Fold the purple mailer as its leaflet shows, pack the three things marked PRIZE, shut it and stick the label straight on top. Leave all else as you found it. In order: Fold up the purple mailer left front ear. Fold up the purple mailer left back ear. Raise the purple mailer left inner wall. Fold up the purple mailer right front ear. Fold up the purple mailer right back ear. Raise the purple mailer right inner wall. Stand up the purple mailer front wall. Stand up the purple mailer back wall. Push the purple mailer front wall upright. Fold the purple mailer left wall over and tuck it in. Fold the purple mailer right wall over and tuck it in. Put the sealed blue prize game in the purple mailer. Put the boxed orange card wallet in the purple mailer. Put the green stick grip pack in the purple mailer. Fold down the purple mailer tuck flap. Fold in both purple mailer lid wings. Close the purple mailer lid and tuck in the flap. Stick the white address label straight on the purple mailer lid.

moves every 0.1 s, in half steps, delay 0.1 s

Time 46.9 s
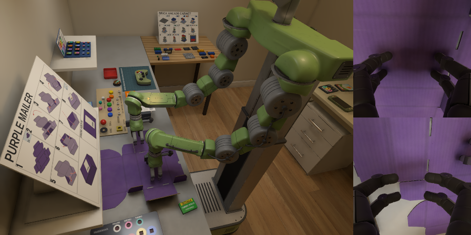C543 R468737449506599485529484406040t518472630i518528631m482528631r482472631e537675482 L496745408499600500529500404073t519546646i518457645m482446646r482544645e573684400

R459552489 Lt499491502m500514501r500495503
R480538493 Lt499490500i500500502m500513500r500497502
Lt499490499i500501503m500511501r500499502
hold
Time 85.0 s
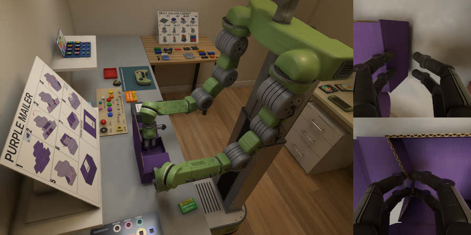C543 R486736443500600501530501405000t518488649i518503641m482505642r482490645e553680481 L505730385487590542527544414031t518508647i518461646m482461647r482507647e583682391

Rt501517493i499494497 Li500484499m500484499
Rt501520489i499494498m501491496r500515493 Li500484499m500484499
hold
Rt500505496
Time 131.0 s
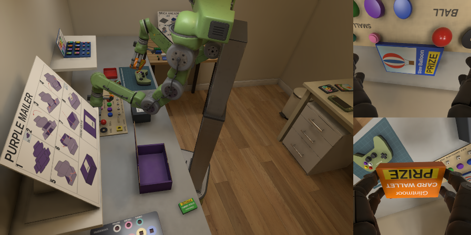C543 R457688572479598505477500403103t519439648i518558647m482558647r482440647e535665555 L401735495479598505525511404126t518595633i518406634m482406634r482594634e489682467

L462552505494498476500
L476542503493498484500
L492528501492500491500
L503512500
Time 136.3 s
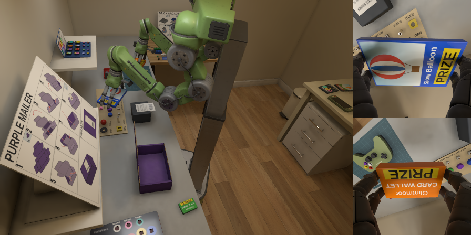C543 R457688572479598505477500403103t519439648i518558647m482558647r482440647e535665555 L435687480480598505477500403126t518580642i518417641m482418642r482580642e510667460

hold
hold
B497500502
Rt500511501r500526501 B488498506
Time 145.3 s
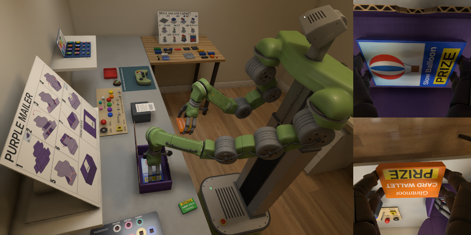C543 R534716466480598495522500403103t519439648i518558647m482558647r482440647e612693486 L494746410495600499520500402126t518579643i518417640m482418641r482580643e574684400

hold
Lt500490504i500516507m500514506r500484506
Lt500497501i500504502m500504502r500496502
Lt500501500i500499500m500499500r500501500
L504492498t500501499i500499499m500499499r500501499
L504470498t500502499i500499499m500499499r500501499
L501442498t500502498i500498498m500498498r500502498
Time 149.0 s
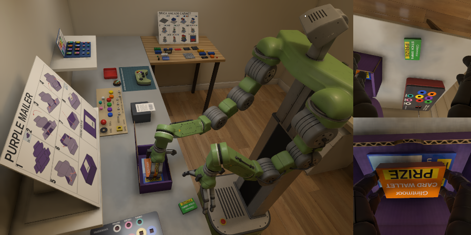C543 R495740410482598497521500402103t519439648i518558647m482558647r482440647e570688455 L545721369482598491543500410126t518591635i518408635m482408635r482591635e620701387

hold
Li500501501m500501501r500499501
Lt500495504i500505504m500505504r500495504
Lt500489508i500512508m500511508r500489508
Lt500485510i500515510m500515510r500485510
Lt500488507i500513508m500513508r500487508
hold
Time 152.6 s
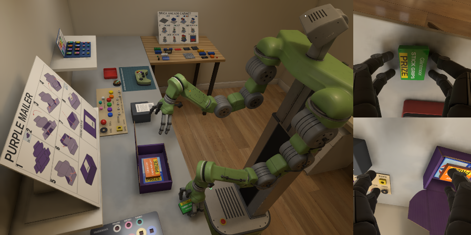C543 R498706458470595494544508410126t519429646i518571647m482571647r482428646e580688478 L540745366486599493544500410065t518541647i518459646m482460647r482540647e620708386

Lt500488500i500512500m500512500r500488500
Lt500489500i500512500m500511500r500489500
Lt500497499i500504500m500505499r500496499
Lt500494498i500510498m500512497r500489497
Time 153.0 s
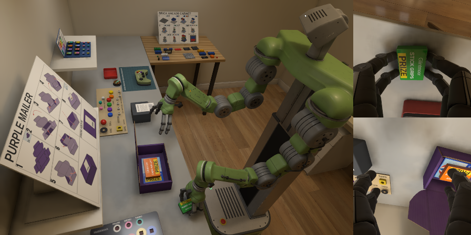C543 R498706458470595494543508410126t519429646i518571647m482571647r482428646e580688478 L540745366486599493544500410047t518530647i518468647m482468647r482531647e620708386

Lt500489496i500518495m500519494r500482494
Lt500488497
L503492500
L503476500
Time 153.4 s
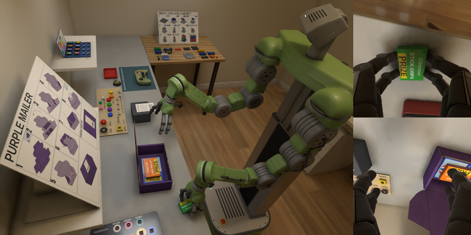C543 R498706458470595494543508410126t519429646i518571647m482571647r482428646e580688478 L540745366486599493544500410044t518529646i518469646m482470646r482530646e620708386

L500462503
L496454505500506500500
L485446508500514500500
L471436512500522500500
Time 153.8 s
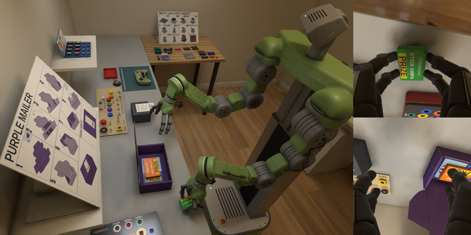C543 R498706458470595494543508410126t519429646i518571647m482571647r482428646e580688478 L539736367486599494541500409044t518529646i518469646m482470646r482530646e618706386

L464430514500526500500
L462428515500528500500
L471444512500522500500
L489472507500510500500
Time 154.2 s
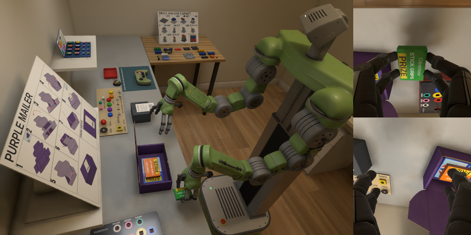C543 R498706458470595494543508410126t519429646i518571647m482571647r482428646e580688478 L531722370485599496522500403044t518529646i518469646m482470646r482530646e609697385

hold
hold
hold
hold
Rt500503500i500499499m500498499r500504500 L470494530
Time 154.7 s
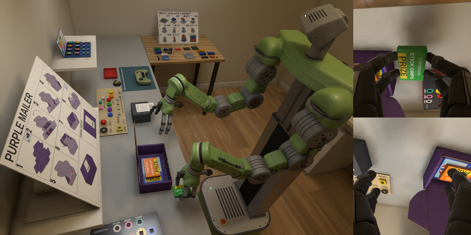C543 R498706458470595494543508410126t519429646i518571647m482571647r482428646e581688478 L531720371485599497520500402044t518529646i518469646m482470646r482530646e607695385

Rt500509500i500493499m500493499r500509500 L440490562
Rt500512500i500489499m500489499r500513500 L427488574
Rt500510500i500488500m500488500r500512500 L428488576
Rt500506500i500488500m500488500r500512500 L430486574
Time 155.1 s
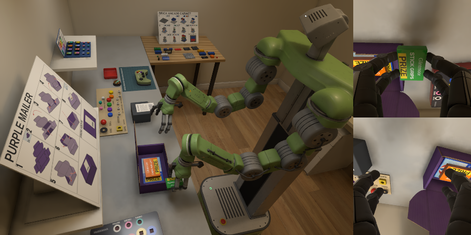C543 R498706458470595494543508410110t519438647i518564647m482564646r482438647e580688478 L520719381485599497520500402044t518529646i518469646m482470646r482530646e597692388

Rt500504500i500487500m500487500r500512500 L431486573
R503498500t500505500i500488500m500488500r500512500 L431488573
Rt500506500i500488500m500488500r500512500 L434494572
Rt500508500i500488500m500488500r500512500 L445518571
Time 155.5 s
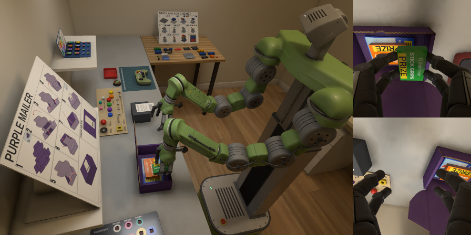C543 R498706458470595494543508410087t519445647i518548646m482548646r482452646e581688478 L504717397486599496520499402044t518529646i518469646m482470646r482530646e583687395

Rt500509500i500488500m500488500r500512500 L459548565
Rt500509500i500488500m500488500r500512500 L477570540
Rt500509500i500494500m500490500r500505500 L494574516
Rt500510500i500495500m500495500r500505500 L503560500
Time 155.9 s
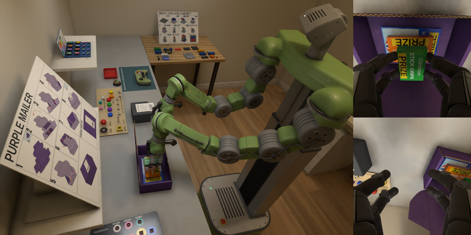C543 R498707458470595494543508410062t519456647i518534647m482534646r482467647e581688478 L494726410486599496520499402044t518529646i518469646m482470646r482530646e577684401

Rt500512500i500496500m500497500r500503500 L504538498
Rt500501500i500497500m500498500 L504518498
Rt500505499i500489498m500489498r500511498
Rt500505500i500499500m500499500r500501500 L501498498
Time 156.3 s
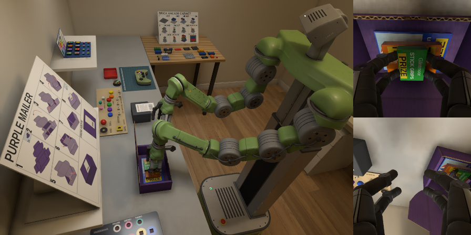C543 R498706458470595494543508410046t519467647i518529647m482529646r482471647e581688478 L494736411485599497520500402044t518529646i518469646m482470646r482530646e579688401

Rt500507499i500494499m500495499r500506499
Rt500503500i500504501m500504501r500496501
hold
Rm500504501 L504498498
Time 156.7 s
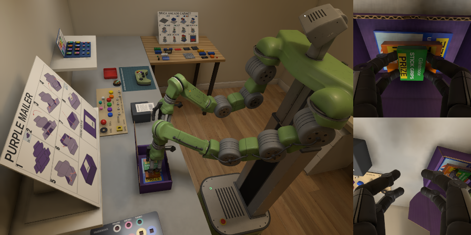C543 R498707458470595494543508410035t519473646i518524646m482524646r482476646e581688478 L494736411485599497520500402044t518529646i518469646m482470646r482530646e579688401

R503498497
L503498497
hold
hold
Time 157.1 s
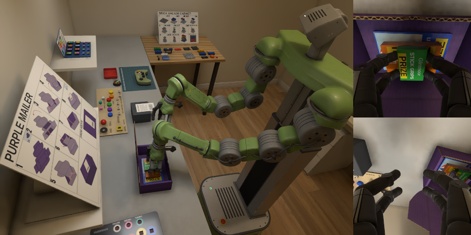C543 R498706458470595494543508410039t519472646i518528647m482528647r482473647e580688478 L494736410485599497520500402044t518529646i518469646m482470646r482530646e579688401

hold
L503496500t500494499i500508498m500509498r500491498
Lt500501500i500501500m500501500r500499500
L503496500i500499500m500499500r500501500
R501496498502498501500 L503494500t500501500i500499500m500499500r500501500
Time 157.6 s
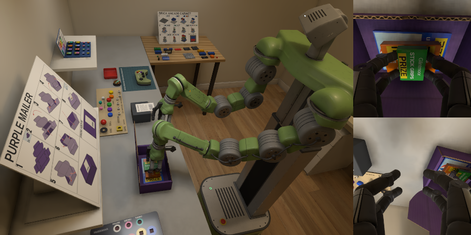C543 R498707458470595494543508410039t519472646i518528647m482528647r482473647e580688478 L494735410485599497520500402047t518531646i518468646m482469647r482531646e579688401

R491480498503486505500 L503474500t500501500i500498500m500498500r500501500
R481464497508474509500 L504452498t500502500i500498500m500498500r500502500
R476456498511468512500 L508434491503500500500t500509500i500491500m500491500r500509500
R474456497511468512500 L514432480506500500500t500509500r500509500
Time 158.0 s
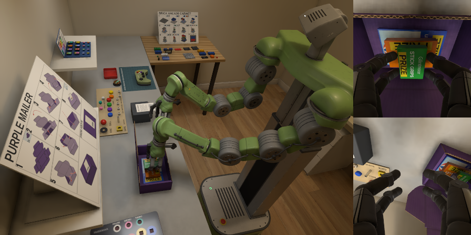C543 R494701458466594493555514417039t519472646i518528647m482528647r482473647e579686477 L495728410485599497520500402051t518533646i518466646m482466647r482533646e579687401

R475456495511468512500 L530458452514500499500i500494500
R477456496511468512500 L547492425522502495500
R475456495511468512500 L556508411528502495500
R477460496509470511500 L558510410528502495500
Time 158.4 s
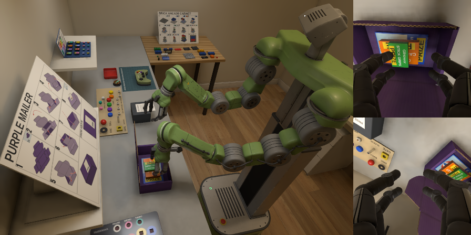C543 R488692457460591492571526435039t519472646i518528647m482528647r482473647e575681477 L502721399486599510520512403066t518541646i518459646m482459647r482541646e581688393

R488474498506482508500 L558510413528502495500
R497490500 L556510414528502495500
L556510414528502495500
L551508420525502495500
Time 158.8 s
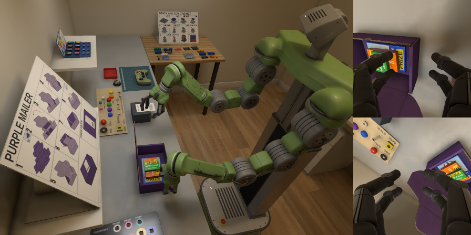C543 R485688457457590491577531444039t519472646i518528647m482528647r482473647e572678476 L514724380489595531519532407066t518541646i518459646m482459647r482541646e589692380

L533504452515502497500
hold
L502500501
hold
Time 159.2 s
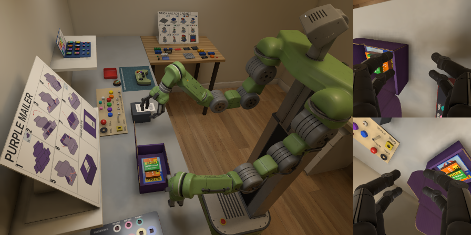C543 R485688456457590491577531444039t519472646i518528647m482528647r482473647e572678476 L519724371491591540518541411066t518541646i518459646m482459647r482541646e593692373

hold
hold
hold
hold
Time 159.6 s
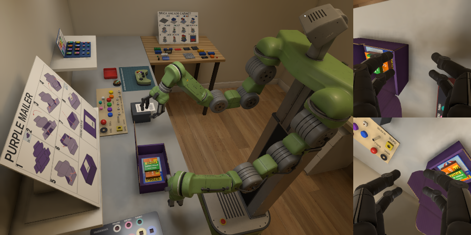C543 R485688457457590491577531444039t519472646i518528647m482528647r482473647e572678476 L519725371491591540519541411066t518541646i518459646m482459647r482541646e593692373

hold
R492494491504486501500 L495520503t500503500i500497500m500497500r500503500
R481490482512474502500 L489536504t500508500i500492500m500492500r500508500
R478488479515470504500 L492528504t500513500i500487500m500487500r500513500
